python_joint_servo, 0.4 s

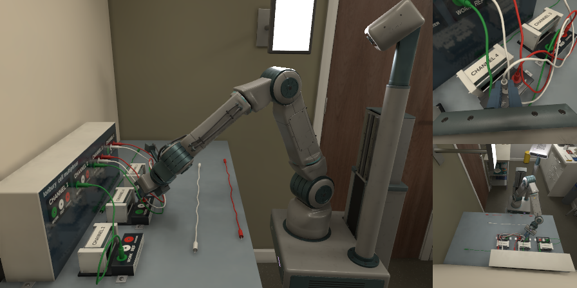R joints -25 19 0 108 -60 45 101, 608 107 76, 58 -41 -71, -57 -82 1, 11. Torso joints 369. Base. Camera 344 945 530, 4 -95 -32, -100 -5 2
arm.servo_j([-0.435, 0.338, 0.005, 1.880, -1.047, 0.790, 1.767])
arm.gripper.move(0.011)
torso.move(0.369)
base.move(0.000, 0.000, 0.000)

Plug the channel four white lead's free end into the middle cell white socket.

arm.servo_j([-0.448, 0.346, -0.008, 1.904, -1.093, 0.769, 1.829])
arm.gripper.move(0.000)
